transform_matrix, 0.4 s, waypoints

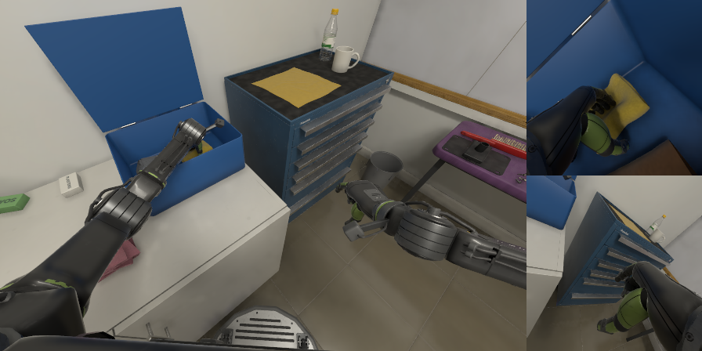R 401 -199 125, 28 8 -96, 94 16 28, 54, tips 15 -1 125, 15 94 125, 7 43 74, -10 41 66, -21 39 60. L 689 304 30, 8 3 -100, -75 -65 -8, 69, tips 15 -7 124, 21 -91 125, 4 -91 125, -13 -88 122, -28 -89 109. Base. Head 3 49. Camera 100 3 581, 66 3 -75, 5 -100 0
right matrix: -0.178 0.945 0.275 0.401 0.984 0.162 0.080 -0.199 0.031 0.285 -0.958 0.125; gripper: 0.054; thumb: 0.015 -0.001 0.125; index: 0.015 0.094 0.125; middle: 0.007 0.043 0.074; ring: -0.010 0.041 0.066; little: -0.021 0.039 0.060
left matrix: 0.653 -0.753 0.080 0.689 -0.757 -0.653 0.029 0.304 0.030 -0.079 -0.996 0.030; gripper: 0.069; thumb: 0.015 -0.007 0.124; index: 0.021 -0.091 0.125; middle: 0.004 -0.091 0.125; ring: -0.013 -0.088 0.122; little: -0.028 -0.089 0.109
base: 0.000 0.000 0.000
head: 0.049 0.850

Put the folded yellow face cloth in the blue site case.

right index: 0.015 0.093 0.125; little: -0.020 0.039 0.059
left matrix: 0.653 -0.753 0.079 0.689 -0.757 -0.653 0.028 0.305 0.030 -0.078 -0.996 0.030; gripper: 0.068; index: 0.021 -0.089 0.125; middle: 0.004 -0.089 0.125; little: -0.028 -0.089 0.108
head: 0.048 0.850
